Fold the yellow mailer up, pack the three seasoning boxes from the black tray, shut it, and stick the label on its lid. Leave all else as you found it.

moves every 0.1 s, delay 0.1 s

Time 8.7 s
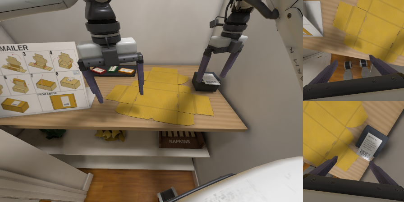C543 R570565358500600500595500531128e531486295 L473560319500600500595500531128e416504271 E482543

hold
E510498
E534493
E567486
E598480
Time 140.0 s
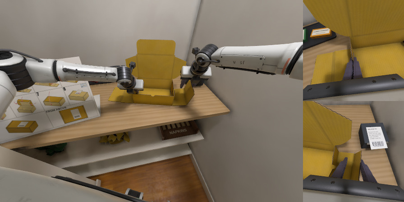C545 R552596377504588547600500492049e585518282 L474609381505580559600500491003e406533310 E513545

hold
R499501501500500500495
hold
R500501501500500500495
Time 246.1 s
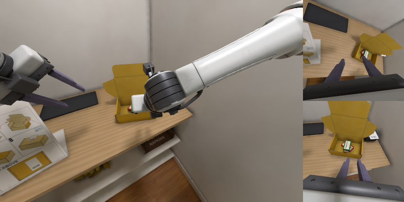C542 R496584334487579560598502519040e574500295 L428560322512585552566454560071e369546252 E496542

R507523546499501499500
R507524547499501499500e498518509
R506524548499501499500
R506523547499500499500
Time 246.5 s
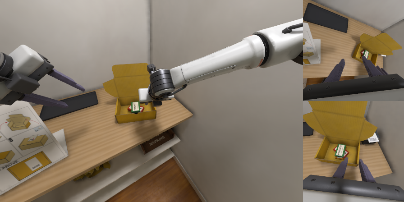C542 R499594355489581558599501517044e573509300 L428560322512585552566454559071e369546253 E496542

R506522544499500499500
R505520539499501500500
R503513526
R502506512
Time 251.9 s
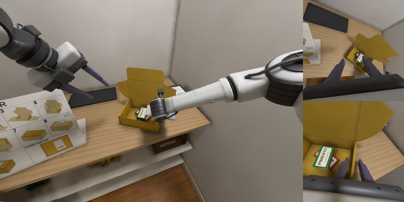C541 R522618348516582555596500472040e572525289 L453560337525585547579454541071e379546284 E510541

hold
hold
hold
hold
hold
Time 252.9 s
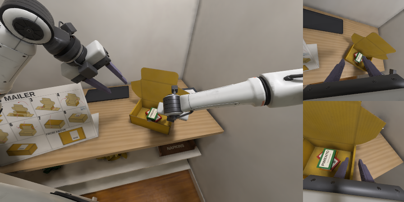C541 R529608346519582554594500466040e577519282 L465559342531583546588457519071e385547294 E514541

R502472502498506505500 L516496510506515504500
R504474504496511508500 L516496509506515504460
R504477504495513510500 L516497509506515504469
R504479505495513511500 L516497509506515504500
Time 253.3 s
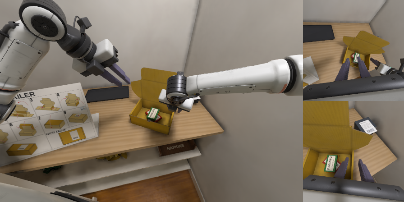C541 R530597347517586547588508453040e581515280 L472558347536582545592462494031e390548298 E514541

R505481505495512511500 L516497509507516505500
R505482504495512510500 L516496510507516505500
R504483504495513510500 L516496510506515504500
R503484505495513510500 L516496509506515504500
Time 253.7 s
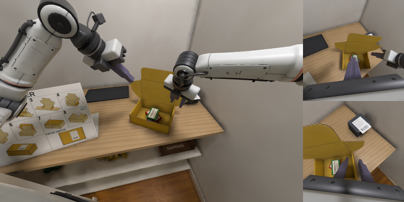C541 R532588349511592538575517436040e584514279 L479556351541580543590471469000e395548302 E514541

R504485505495513510500 L516497509506515504500
R504486504495513510500 L516497509506515504500
R504487505495512510500 L516496509506515505500
R503487505496512510500 L516496509506515505500
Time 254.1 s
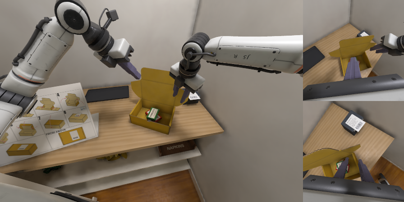C541 R534582351502596529558522422040e585514278 L486555355545580540582481446000e401547306 E514541

R503488505496513511500 L516497509506516504500
R503489505495513511500 L516497508507516504500
R503490505495513510500 L516496508507515504500
R503491505495513510500 L516496509506515504500
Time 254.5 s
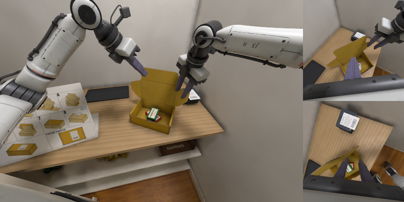C541 R535577353492597522537524410040e586516278 L494553359549579536567492426000e407546309 E514541

R504492505495512510500 L516497509506515505500
R503492506496512510500 L515497509506515505500
R503492506496513510500 L515497508506515504500
R503493505495513510500 L515497508506515504500
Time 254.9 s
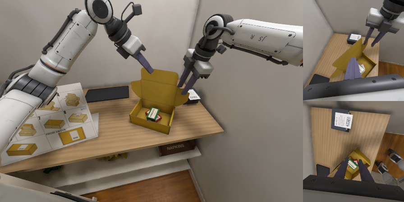C541 R537573356480596518515521403040e586517279 L500552363552580531548503412000e414544312 E514541

R503495505495513510500 L515497508506515504500
R503496506495513511500 L516497509506515504500
R503496506496512511500 L516497509507515505500
R503497506496512510500 L515497509507515505500
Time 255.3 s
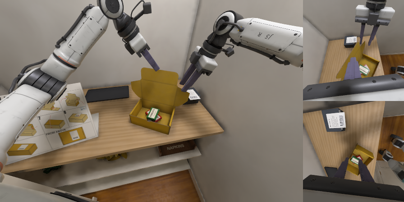C541 R538571358468593516493514401040e588520279 L508551366553581526525514404000e422540315 E514541

R503499506495513510500 L515496508506515504500
R503500507495513510500 L515497509506515504500
R503501507495513510500 L515497509507515504500
R503502506496512510500 L515497508507515504500
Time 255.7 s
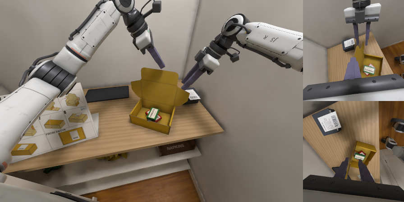C541 R539571361457589516472503404040e589523279 L514549370553582521500524403000e431536316 E514541

R502501504498507506500 L515497508506515505500
R500501501 L515497509506515505500
L514497509506514504500
L512497508506513503500
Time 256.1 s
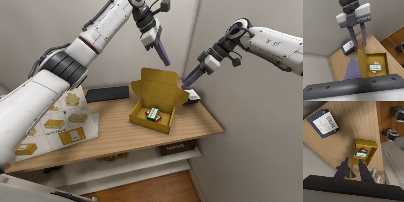C541 R540571362453587517466500406040e590525279 L521548374551585515476531408000e443529316 E514541

L508498505504508502500
L504499502502503501500
hold
L500499500501500500500
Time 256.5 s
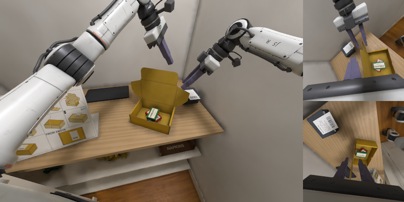C541 R540571362453587517466500406040e590525279 L523547375550585514468534412000e447527315 E514541

hold
hold
R493513502
R486526505
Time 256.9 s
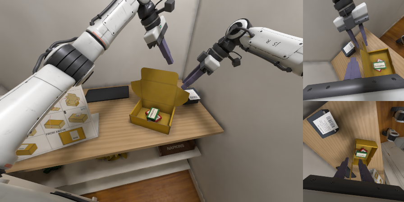C541 R539573362453587517466500406040e590526279 L523547375550585515468535412000e447527315 E514541

R483531505 L500501501
R484529505e492510505
R484529505
R485527505
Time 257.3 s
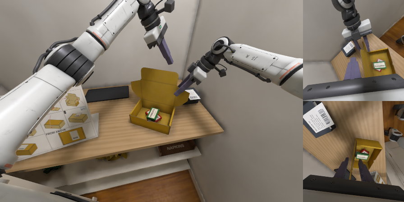C541 R531587365453587517466500406040e586531282 L523547375550585515468534412000e447527315 E514541

R491517504500501500500
hold
R500500500
R500500499500500500460
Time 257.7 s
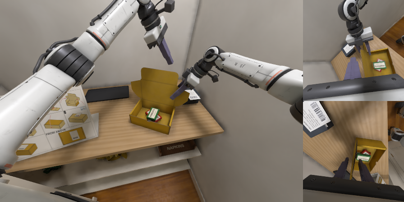C541 R529591366453587517465500406040e584533283 L523547375550585515468534412000e447527315 E514541

R500500500
hold
hold
hold
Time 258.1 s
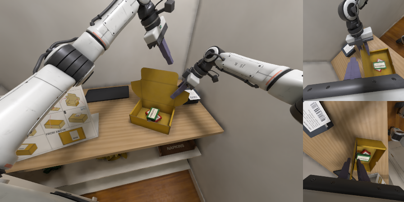C541 R529591365453587517465500406003e584533283 L523547375550585515468534412000e447527315 E514541

hold
hold
hold
L499517496
L497531491500501500500
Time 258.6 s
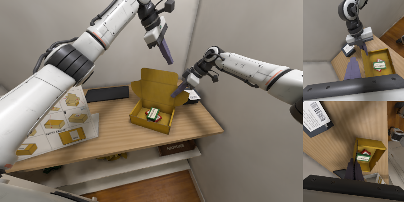C541 R529591365453587517465500406002e584533283 L523550375550585515468535412000e445529316 E514541

L493523484e476523503
L491508477e474513501
L489509471
L488518469
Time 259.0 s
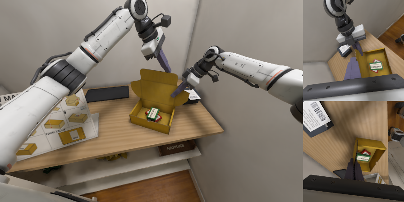C541 R529591365453587518466501406002e584533283 L519557366551585516468536412000e433538316 E514541

L490530473
L493539481
L497542492
L500541501
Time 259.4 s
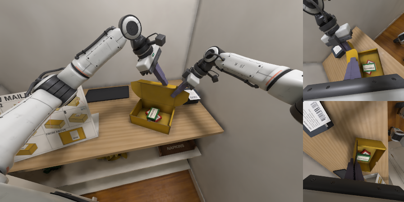C541 R529591366453587517465500406002e584533283 L516571357551585515468535412000e424549314 E514541

L502532507
L503522510
L505516513
L505514515
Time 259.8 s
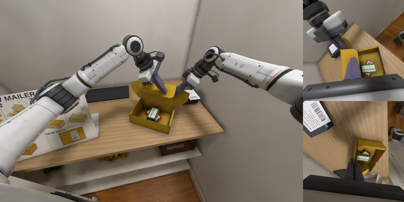C541 R529591366453587517465500406002e584533283 L518580360551585514467535412000e425554314 E514541

L504509511
hold
hold
L500504502
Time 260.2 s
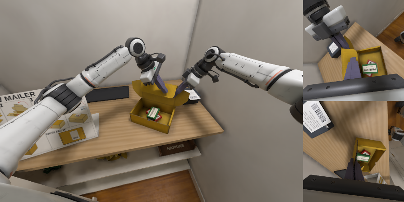C541 R530591366454587518464500407002e584533283 L518581362551585514467534412000e426554314 E514541

L494495487
R498500498500498500537 L489485473
L491477477
L496473490e499483503
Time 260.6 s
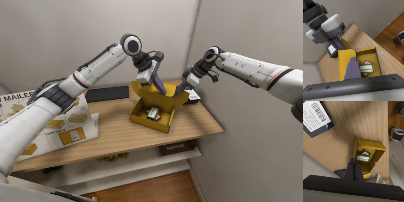C541 R529591366453587518466501406002e585533283 L515575354551585515468535412000e421553313 E514541

L499472497
L499473498
L500483498
hold
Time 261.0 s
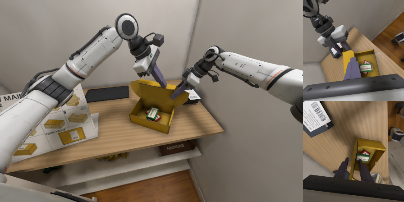C541 R529591366453587517466500406039e584533283 L514565352551585515467535412000e422546314 E514541

hold
hold
L500500500
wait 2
Re500495499
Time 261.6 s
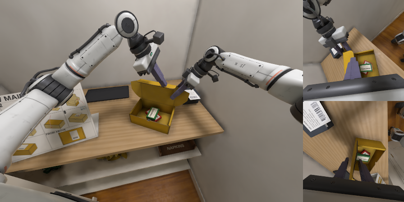C541 R529591365453587517466500406039e584533283 L514565352551585514467534412000e422546314 E514541

Re499489499
Re497484499
Re496484499
Re495485499
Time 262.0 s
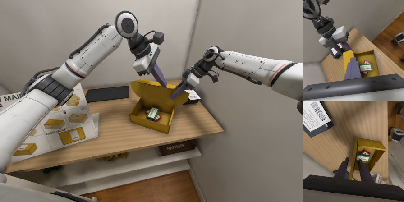C541 R529591366453587517466500406039e583527282 L514565352551585514467534412000e422546314 E514541

Re494485499
Re493485499
Re492486499
Re491487499
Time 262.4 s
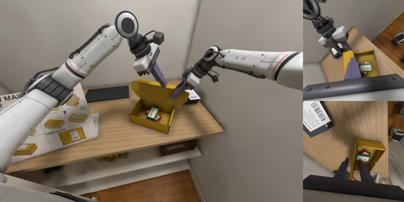C541 R529591365453587517466500406039e580521282 L514565352551585515467534412000e422546314 E514541

Re489487500
hold
hold
hold
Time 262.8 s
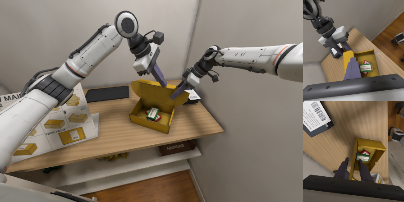C541 R529591366453587517466500406039e577518282 L514565352551585515467534412000e422546314 E514541

Le498496500
Le492487499
Le489478499
Re499499499 L500499500e489475498
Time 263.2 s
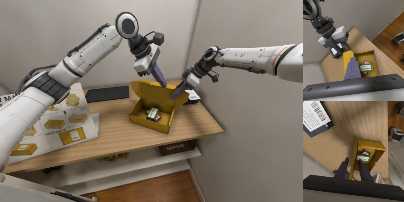C541 R529591366453587517466500406039e577518282 L515564352551585515467535412000e419540314 E514541

Le490476497
Le490476496
Le491476495
Le494476495
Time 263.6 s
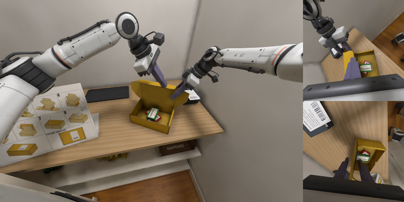C541 R529591365453587517466500406039e577517282 L515565352551585515467535412000e415530312 E514541

Le496476495
Le497479495
hold
hold
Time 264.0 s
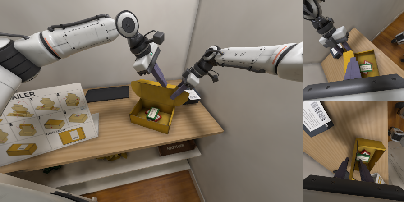C541 R529591365453587517466500406039e577517282 L515564352551585515467535412000e414522311 E514541

hold
R511481496e513493494
R521462492500501500500e523486488
R526454491
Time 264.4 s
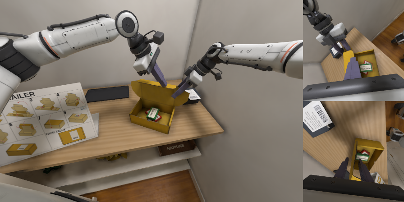C541 R534583364453587518465500406039e582514279 L515565352551585514467534412000e414522310 E514541

R523459492
R513475496
R504492498
hold
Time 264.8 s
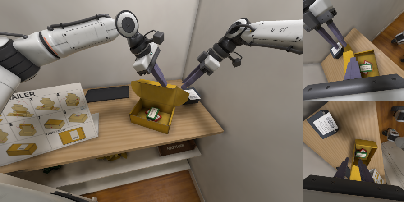C541 R540571362453587518465500406039e586509276 L515564352551585514467534412000e414522311 E514541

hold
hold
Re503505501
Re506510502
Re507511502
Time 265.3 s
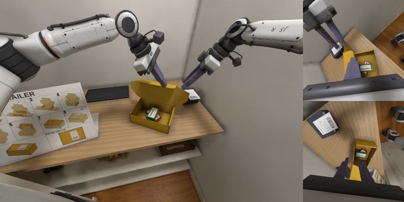C541 R540571362453587517465500406039e587511276 L515564352551585515467534412000e414522311 E514541

Re506511502
R500501500500500501500
hold
hold
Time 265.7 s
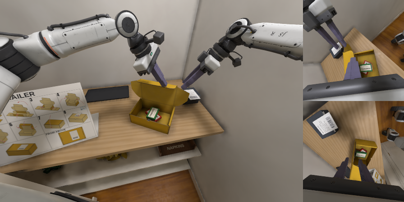C541 R540571362453586517465500406039e589514277 L515564352551585514467534412000e414522310 E514541

hold
R509494504503502493500 L481500511495500503540
R518489507506503485500 L464499523491500505500
R512495500507503483500 L461497530493499502500
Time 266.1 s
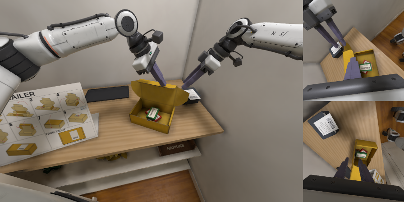C541 R543569363460589521463505407039e588510275 L509564356548587510466529410000e414523311 E514541

R505508490508503484500 L464496534496497500500
R511518487510502486500 L465498535499498499500e497501499
R518522488510500488500 L465501533501499498500e494502498
R513515492506499493500 L462504530503501498500e491506498
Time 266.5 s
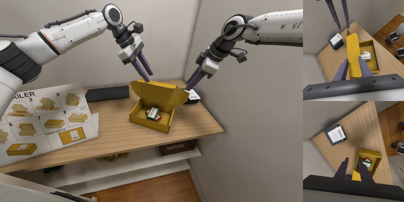C541 R548574359482592535464527411039e592500268 L493563370548587507468524408040e413524311 E514541

R504505497 L459509528503502498500e491508498
L459513526504503499500
L461518523504503500500
L467521523503500502500
